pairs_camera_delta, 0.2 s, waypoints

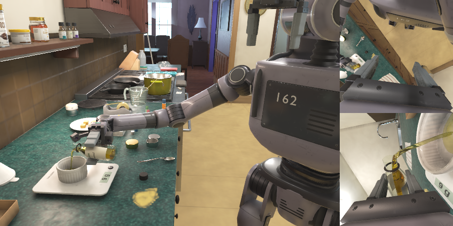R -228 115 725, 5 35 -93, -4 94 35, 48. L 237 -166 583, -2 94 33, 67 25 -70, 94. Camera 468, 2 -95 -33

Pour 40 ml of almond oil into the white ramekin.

R: position x=+0 y=+0 z=+0 rotation rx=+0.0 ry=+0.0 rz=+0.1 grip=-9 | L: position x=+0 y=+0 z=+0
